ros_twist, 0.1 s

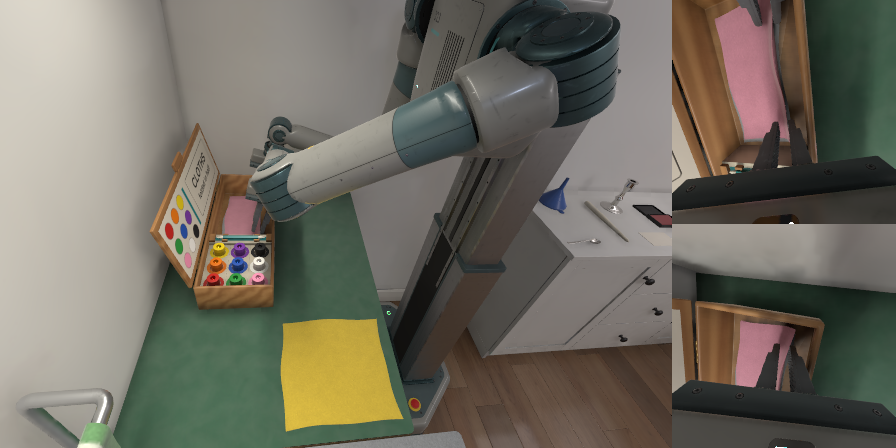R 490 -339 827, 26 0 -97, -97 0 -26, 16. L 490 -164 827, 26 0 -97, -97 0 -26, 16. Camera 429 639 1546, -17 -74 -65, -98 13 12

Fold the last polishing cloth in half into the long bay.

right_twist: {linear: {x: -0.030, y: 0.008, z: 0.127}, angular: {x: 0.00, y: 0.00, z: 0.00}}
right_gripper: {position: 0.016}
left_twist: {linear: {x: -0.026, y: 0.009, z: 0.125}, angular: {x: 0.00, y: 0.00, z: 0.00}}
left_gripper: {position: 0.016}
